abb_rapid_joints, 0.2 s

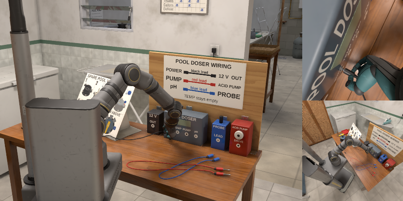R joints 32 47 -14 90 -123 -45 -126, 517 -254 46, 73 55 -41, -21 -40 -89, 1, tips 15 29 90, 15 49 92, 5 37 53. Torso joints 577. Base. Camera -1040 -353 725, 95 10 -31, 11 -99 0
MoveAbsJ [31.6,47.2,-14.2,89.5,-123.0,-45.4,-126.4], vmax, fine, tool0;
g_MoveTo 1.3;
Set_thumb [14.5,29.2,89.9];
Set_index [15.2,49.0,91.5];
Set_middle [5.2,37.3,53.2];
Set_torso [577.0];
Set_base [0.0,0.0,0.0];

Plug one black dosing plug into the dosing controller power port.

MoveAbsJ [31.5,48.0,-14.3,87.9,-123.2,-45.8,-125.5], vmax, fine, tool0;
g_MoveTo 0.3;
Set_thumb [17.8,47.7,78.5];
Set_index [19.4,31.2,79.4];
Set_middle [5.3,37.3,53.2];
